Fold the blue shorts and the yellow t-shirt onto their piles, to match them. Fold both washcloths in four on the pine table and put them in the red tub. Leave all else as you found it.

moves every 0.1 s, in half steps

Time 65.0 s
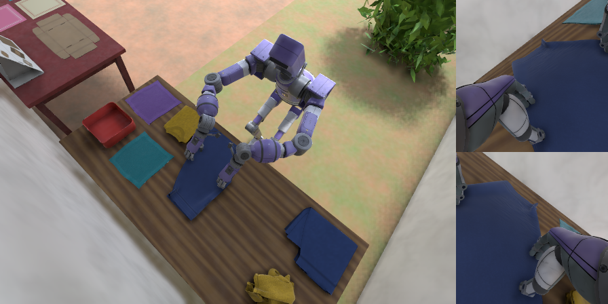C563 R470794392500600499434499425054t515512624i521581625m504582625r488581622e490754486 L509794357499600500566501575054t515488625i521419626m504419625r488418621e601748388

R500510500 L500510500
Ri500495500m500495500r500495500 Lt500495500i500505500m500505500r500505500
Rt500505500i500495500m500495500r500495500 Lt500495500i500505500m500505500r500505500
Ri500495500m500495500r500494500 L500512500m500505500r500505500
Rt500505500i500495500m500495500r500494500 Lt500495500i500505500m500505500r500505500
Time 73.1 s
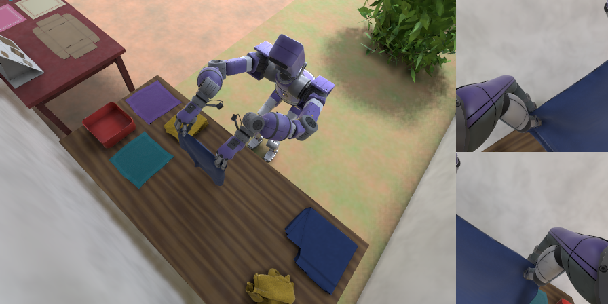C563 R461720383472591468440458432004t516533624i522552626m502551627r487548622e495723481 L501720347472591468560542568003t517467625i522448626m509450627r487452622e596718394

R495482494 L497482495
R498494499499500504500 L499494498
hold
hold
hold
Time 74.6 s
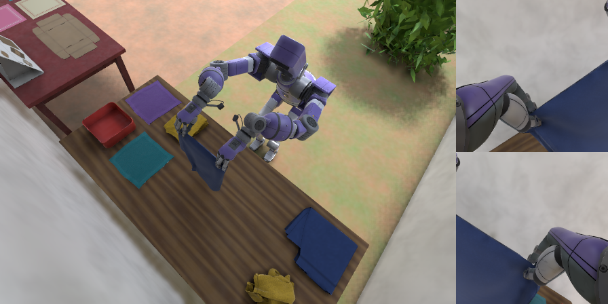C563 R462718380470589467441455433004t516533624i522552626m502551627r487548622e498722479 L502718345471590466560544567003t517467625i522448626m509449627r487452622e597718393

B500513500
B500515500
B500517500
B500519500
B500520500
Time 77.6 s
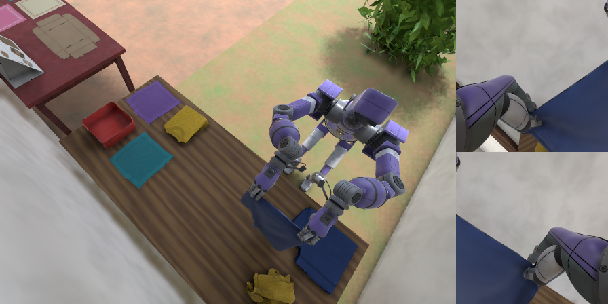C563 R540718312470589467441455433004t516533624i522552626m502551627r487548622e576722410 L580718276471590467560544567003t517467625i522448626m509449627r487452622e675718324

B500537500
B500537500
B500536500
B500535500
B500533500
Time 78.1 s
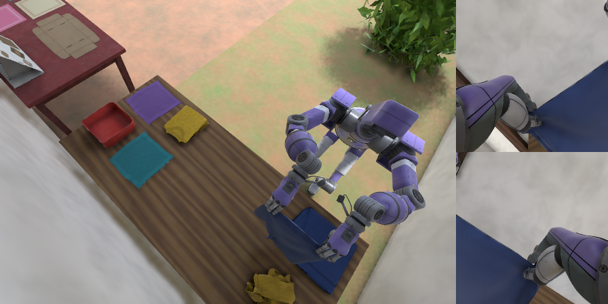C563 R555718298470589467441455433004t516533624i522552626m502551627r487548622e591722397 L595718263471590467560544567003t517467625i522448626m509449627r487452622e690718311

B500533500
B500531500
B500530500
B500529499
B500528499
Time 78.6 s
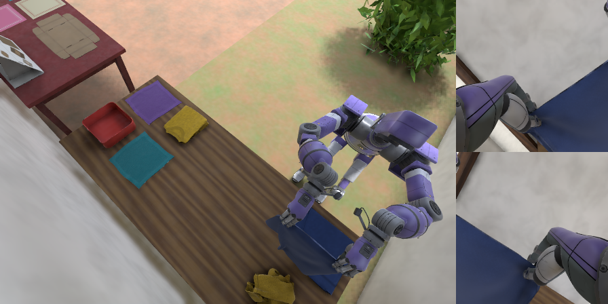C563 R568718287470589467441455433004t516533624i522552626m502551627r487548622e604722386 L607718252471590467560544567003t517467625i522448626m509449627r487452622e703718300

B500526500
B500524501
B500521500
B500519500
B500518500
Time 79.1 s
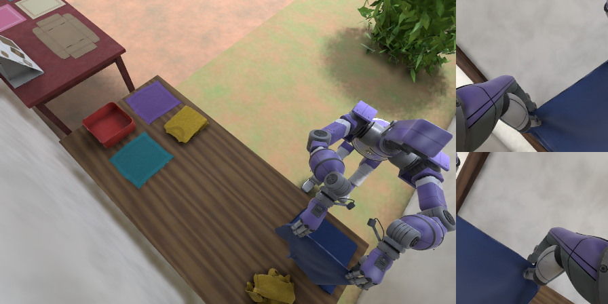C563 R577718279470589467441455433004t516533624i522552626m502551627r487548622e613722377 L617718244471590467560544567003t517467625i522448626m509449627r487452622e712718292

B500516500
B500514500
B500512500
B500510500
B501508500
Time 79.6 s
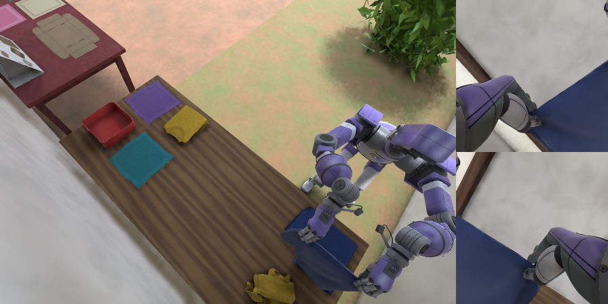C563 R583718274470589467441455433004t516533624i522552626m502551627r487548622e619722373 L623718239471590467560544567003t517467625i522448626m509449627r487452622e718718287

B501506500
hold
B499501500
hold
hold
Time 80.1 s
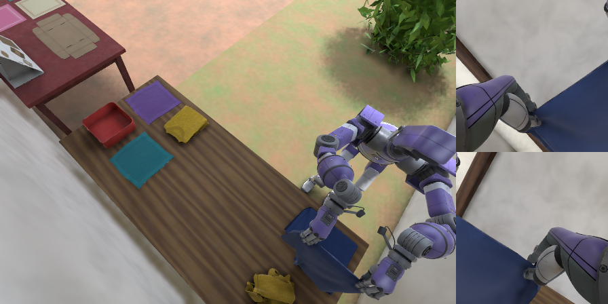C563 R584718273470589467441455433004t516533624i522552626m502551627r487548622e620722371 L624718238471590467560544567003t517467625i522448626m509449627r487452622e719718286

hold
hold
hold
hold
hold
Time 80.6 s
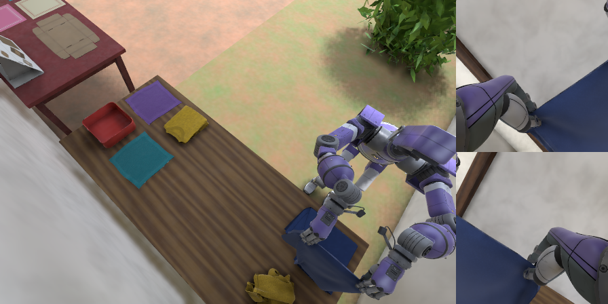C563 R584718273470589467441455433004t516533624i522552626m502551627r487548622e620722371 L624718238471590467560544567003t517467625i522448626m509449627r487452622e719718286

hold
hold
hold
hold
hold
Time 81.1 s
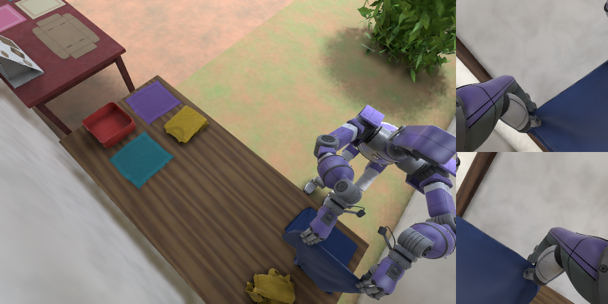C563 R584718273470589467441455433004t516533624i522552626m502551627r487548622e620722371 L624718238471590467560544567003t517467625i522448626m509449627r487452622e719718286

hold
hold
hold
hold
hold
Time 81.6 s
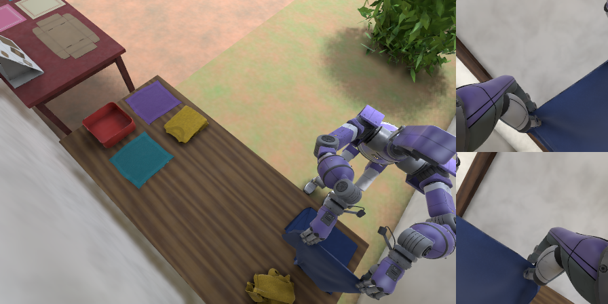C563 R584718273470589467441455433004t516533624i522552626m502551627r487548622e620722371 L624718238471590467560544567003t517467625i522448626m509449627r487452622e719718286

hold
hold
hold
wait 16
R498504487 L498504487
R495512474498500501500 L495512474499500502500
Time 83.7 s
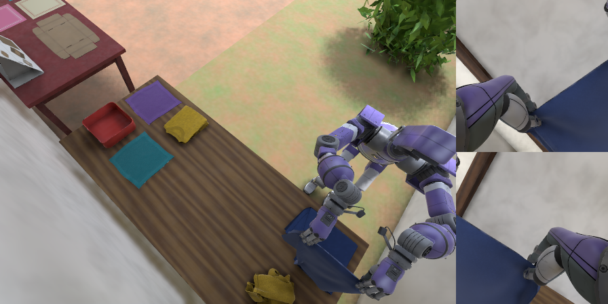C563 R584718272470589466441455433004t516533624i522552626m502551627r487548622e621722370 L624718237471590466560544567003t517467625i522448626m509449627r487452622e719718286

R495520467497500503500 L495520467497500503500
R496524470 L496524470497500503500
R502526486498500501500 L502526486
R508528502498500501500 L508528502498500501500
R514532517 L516530517
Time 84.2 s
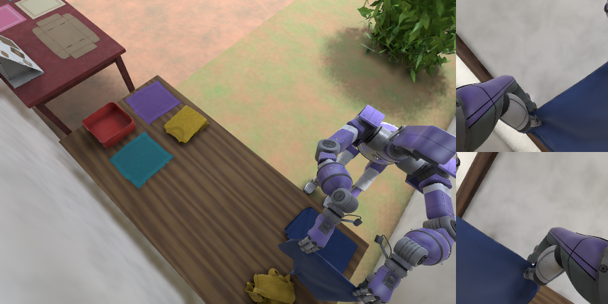C563 R584725267469588465442453434004t516533624i522553626m502551627r487548622e621726368 L623725231469588465559547566003t517467625i522448626m509449627r487452622e720722283

R522532525 L522532525499500502500
R525532528 L525534528
R525532528 L526532526
R523532528 L524532526e536510485
R522534525 L524532526
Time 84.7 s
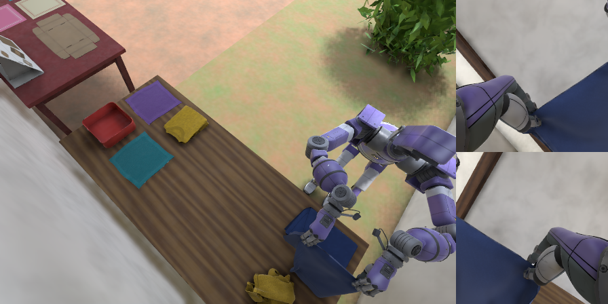C563 R590734274469588464442452434004t516533624i522553626m502551627r487548622e614734377 L630734239468588464558548566003t517467625i522448626m509449627r487452622e731728278

R520530523e485512523 L522530523
R520530523e486512525 L522530523
R522530525e487516523 L522532525
R522530525e489518524 L522528525
R522534525e489518522 L522532523
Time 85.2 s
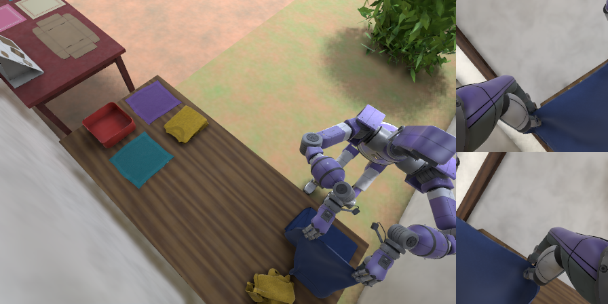C563 R596743281469588465442453434004t516533624i522553626m502551627r487548622e610739384 L636743245468588465558548566003t517467625i522448626m509449627r487452622e739732275

R522528525 L520530523
R522534523 L522534525
R520528523 L520528525
R517524520 L517524520
R511514514 L511514512
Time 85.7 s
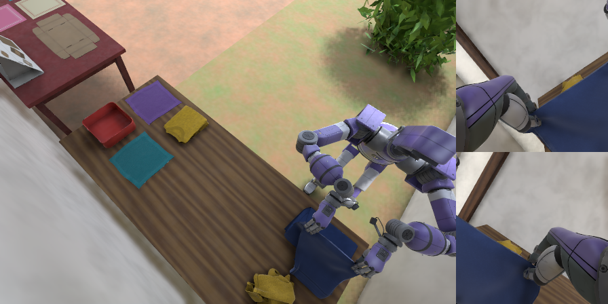C563 R601751287469588464442453434004t516533624i522553626m502551627r487548622e608743389 L641751252468588464559548566003t517467625i522448626m509449627r487452622e744736273

R505508506 L507508506
hold
R500500500
hold
L500498500
hold
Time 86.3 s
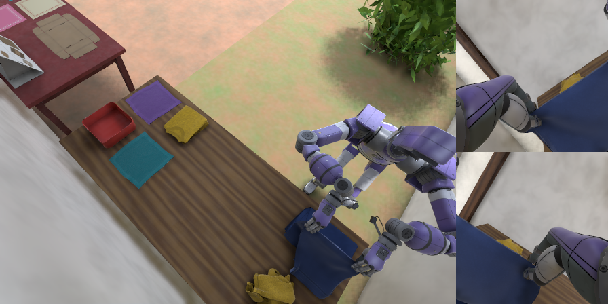C563 R602752288469588465442453434004t516533624i522553626m502551627r487548622e608744390 L642752252469588465559547566003t517467625i522448626m509449627r487452622e745737273

hold
hold
R507506506 L507506506
R513514514 L513514514
R518522522499502502500 L519522520
R524526526 L524528524
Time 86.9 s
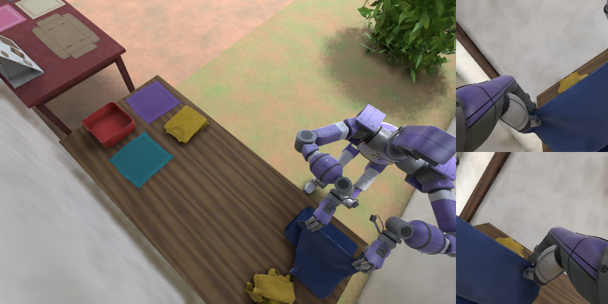C563 R604754290468588465441452434004t516533624i522553626m502551627r487548622e607746391 L644754255468588465559547566003t517467625i522448626m509449627r487452622e747738273

R523530528498500501500 L526530526499500502500e523508499
R523532528 L523530528498500501500
R525532528 L523530528
R524532526499500502500 L524534526500500500500
R524530526e497510516 L524532526499500502500
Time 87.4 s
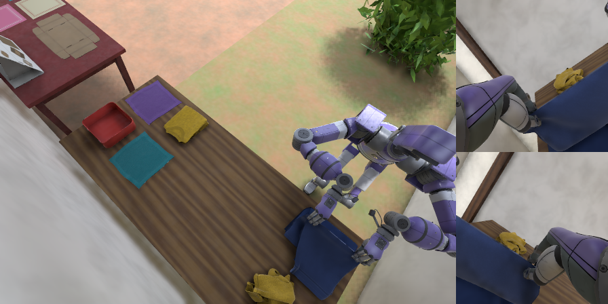C563 R611763298467587463442451435004t516533624i522553626m502551627r487548622e606751397 L651763262468587464558549565003t517467625i522448626m509449627r487452622e753742273

R524532526 L524532526
R524532526499500502500 L524532526498500501500
R523532528 L524532526498500501500
R523534528497500503500 L524532526498500501500
R522534525494500505500 L524534526497500503500
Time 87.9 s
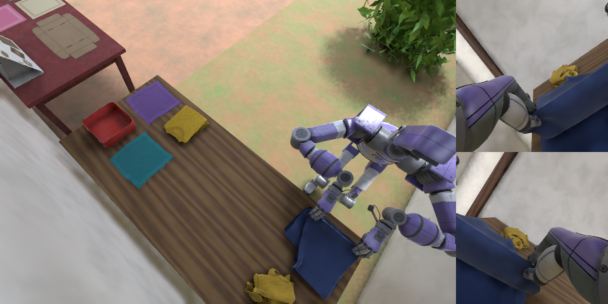C563 R617772305466586462443449436004t516533624i522553626m502551627r487548622e606756402 L657772269466586462557551564003t517467625i522448626m509449627r487452622e757748273

R522534523 L522534525497500503500e512516501
R524536526497500503500 L522536525495500503500e512518501
R522534525496500505500 L522534523494498505500e510520503
R520534523496500505500 L522534525496500505500
R517528520497500503500 L517528520497500503500
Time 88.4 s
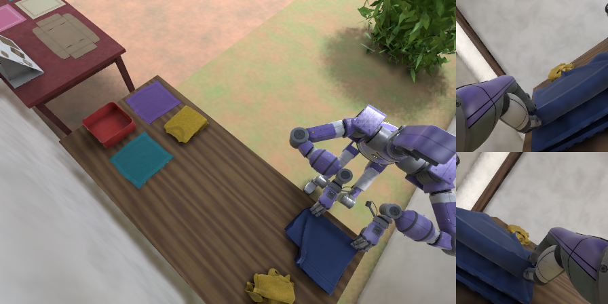C563 R623781311462583458445444438004t516533624i522553626m502551627r487548622e607762406 L663781276463583458555556562003t517467625i522448626m509449627r487452622e761753273

R513520514 L511520514
L507510506
hold
R500502500
Re498494499
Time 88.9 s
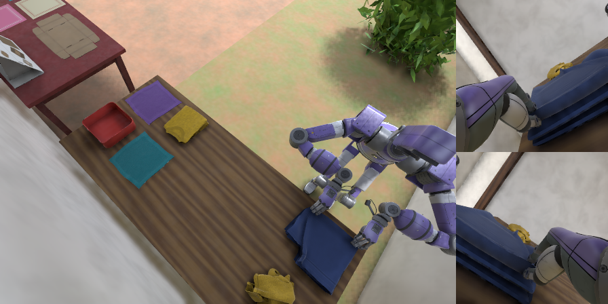C563 R625784313462582458446443438004t516533624i522553626m502552627r487548622e607764407 L665784278462582458554557562003t517467625i522448626m509449627r487452622e761755274

hold
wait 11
Rt503535484 Li497522490
Rt502527489i498483492m502492494r499505500 Lt502470488i498515494m496507495r500496501
Rt500505498i499503499m501509498r499514501 Lt499494497i499496499m496491498r499483502
Rt499485500i500520499m500523500r500527500 Lt498515500i499477501m497478499r498474500
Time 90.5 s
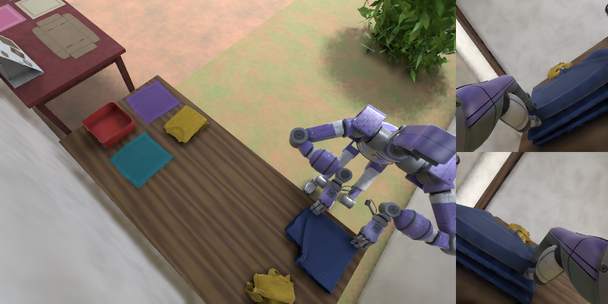C563 R625784313462582458446443438005t515534624i519555626m502554626r487553622e607763406 L665784278462582458554557562005t516466625i524446627m505446627r486446623e761755274

Rt500480501i502523499m501523499r500522500 Lt499519499i499476499m499479499r501480499
Rt500479500i502522499m502517499r501512499 Lt499521500i498479498m499484499r502490498
Rt500491500i501510500r501508499 Lt500509499i499491498m499491499r502493499
Rt500499500 Lt500502500i499498499
Rm500501500 Li500501500
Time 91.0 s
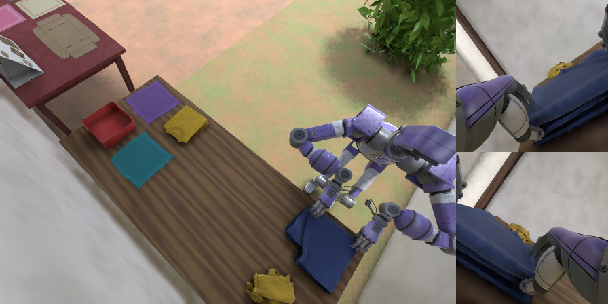C563 R625784313462582458446443438049t515514624i522579626m505578625r488577622e607763406 L665784278462582458554557562048t515485624i521421625m504422625r488423622e761755274

R500500500498500499500
Lt500499500
hold
hold
L498500499498500499500
hold
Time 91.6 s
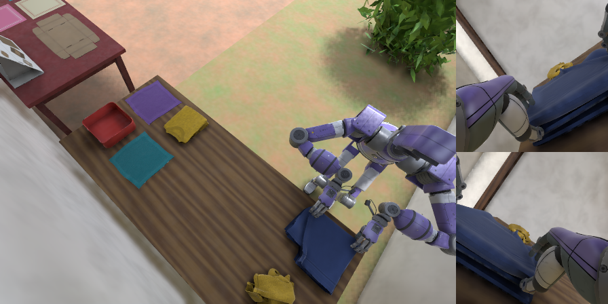C563 R625784313462582457445443439047t515516625i522578626m504578625r488578622e607764407 L664784278462582457555557561047t515484624i521422625m504422625r488422622e761755274

R498498499
L499500502499500502500
R500498500
L500500500
R502498501 L502498501501500498500
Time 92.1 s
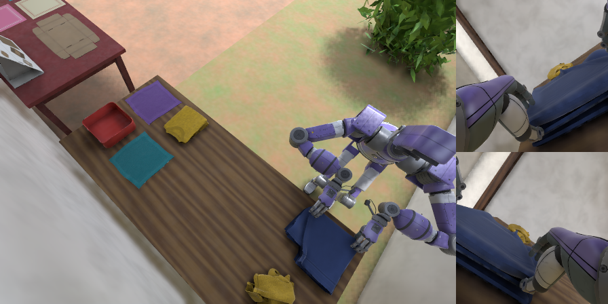C563 R625783313462582457445443439047t515516625i522578626m504578625r488578622e607763407 L664784278462582457554558561047t515484624i521422625m504422625r488422622e761755274

R502498501501500498500 L502498501503500497500
R505496506503500497500 L505496506505500497500
R508496509506500495500 L508496509506500495500
R509494511506500495500 L511494512506500495500
R511494512506500495500 L511494512506500495500
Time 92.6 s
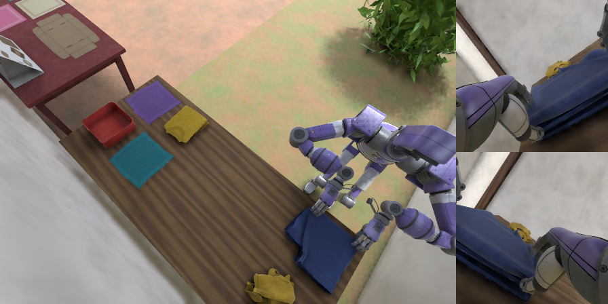C563 R626782315465585460444447437047t515516625i522578626m504578625r488578622e607762406 L666782280465585461556553564047t515484624i521422625m504422625r488422622e761754274

R509490511508500494500 L508490509506500493500
R506486508508500494500 L505484506506500493500
R505472504509500492500 L503474505508500494500
R503462503509500492500 L503462503509500492500e495466496
R500456500509500492500e495464488 L502456501509500492500e495460496
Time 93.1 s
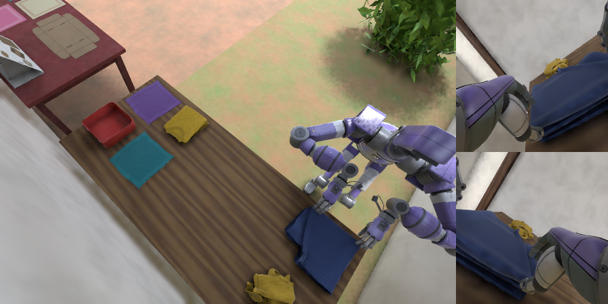C563 R628776317471590467440456433047t515516625i521578626m504578625r488579622e606758405 L668776282471590467559544567047t515484624i521422625m504422625r488422622e761749273

R497454497509500492500e495462488 L499454498509500492500
R492452491508500494500e495466488 L492452491509500492500
R487454486508500494500 L486452485507500492500
R480450477507500492500 L479450479506500493500
R474448474507500492500 L476450474508500494500
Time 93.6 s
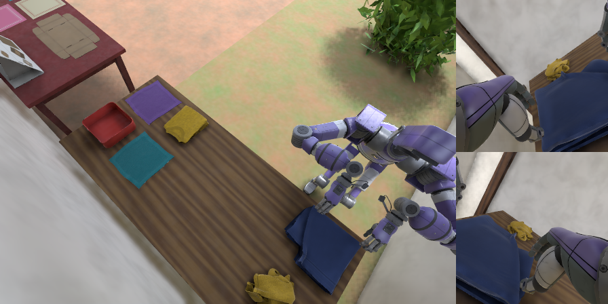C563 R625762313477594473438465430047t515516625i521578626m504578625r488579622e605749400 L665763278477594473562535570047t515484624i521422625m504422625r488422622e758740273

R478456477506500495500 L478458475508500494500
R483468480505500497500 L483468480
R491484489 L491482489502500499500
R497494497
hold
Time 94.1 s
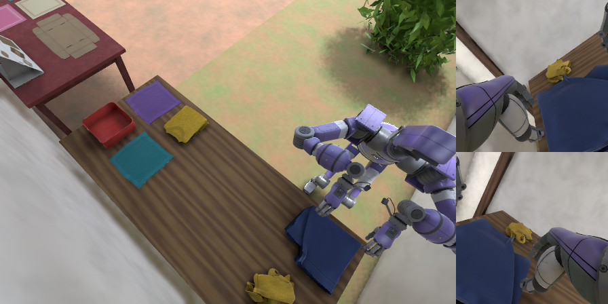C563 R622757310479595476437469429047t515516625i521578626m504578625r488579622e606745397 L662757275480595477563531571047t515484624i521422625m504422625r488422622e755736273

hold
hold
B502498502
B506494505
B510489510
B515483514
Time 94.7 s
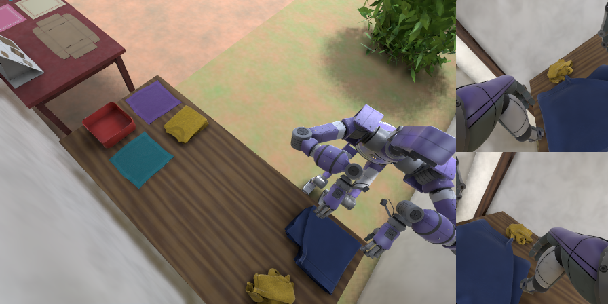C563 R619757308480595476438468428047t515516625i521578626m504578625r488579622e602745395 L660757273480595477562531573047t515484624i521422625m504422625r488422622e753737273

B519479518
B523475522
B526472525
L498500499 B530469527
B532467529
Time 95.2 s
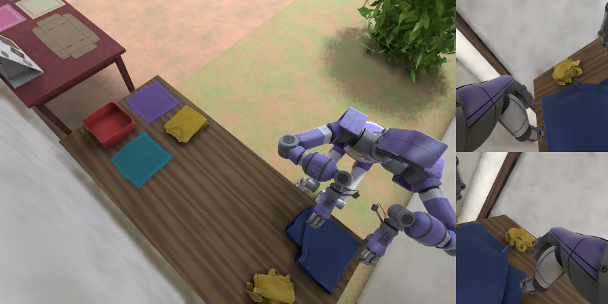C563 R608757297482595474445468423047t515516625i521578626m504578625r488579622e584745383 L651757266482595475555531578047t515484624i521422625m504422625r488422622e745737274

B533465531
B534464532
B534465532
B534465532
B532467530
